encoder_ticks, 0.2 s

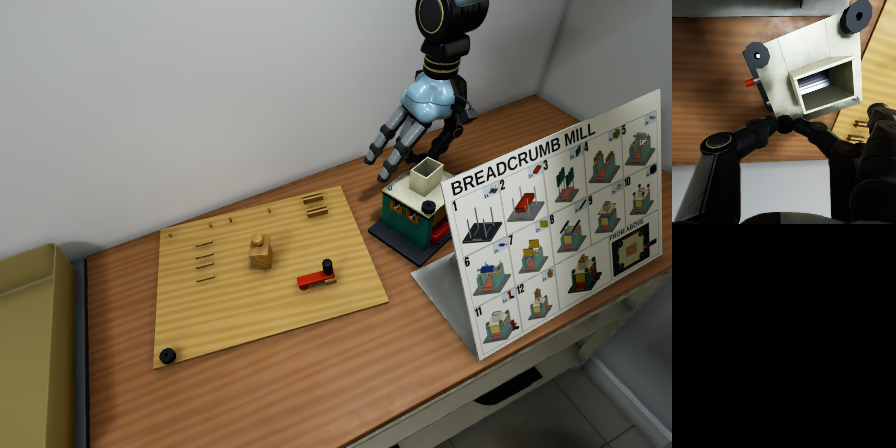R joints 26 44 20 102 -18 37 -81, 723 -108 144, 1 5 -100, 8 100 5, 18, tips 0 -20 175, 30 112 167, 0 21 176, -30 112 167. Torso joints 627. Base. Camera 220 311 653, 62 -25 -74, -45 -89 -8
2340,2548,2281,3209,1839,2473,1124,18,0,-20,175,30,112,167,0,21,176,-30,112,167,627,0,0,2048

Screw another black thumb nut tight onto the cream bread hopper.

2340,2548,2282,3209,1839,2474,1124,3,0,3,165,30,104,172,0,-11,161,-30,104,172,627,0,0,2048
